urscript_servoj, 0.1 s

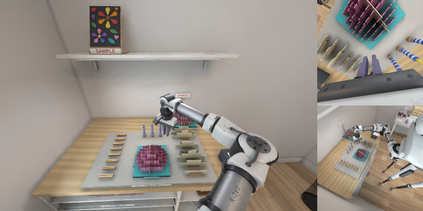R joints 58 100 -85 100 -79 94 -103, 743 -67 152, -1 0 -100, 57 82 -1, 12. Torso joints 642. Base. Camera 261 -3 620, 87 -3 -49, -4 -100 0
servoj([1.0172, 1.7396, -1.4766, 1.7421, -1.3846, 1.6402, -1.7975])
rq_move(226)
set_torso([0.642])
set_base([0.000, 0.000, 0.0000])

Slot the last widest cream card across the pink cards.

servoj([1.0062, 1.7464, -1.5057, 1.5980, -1.3948, 1.6300, -1.6371])
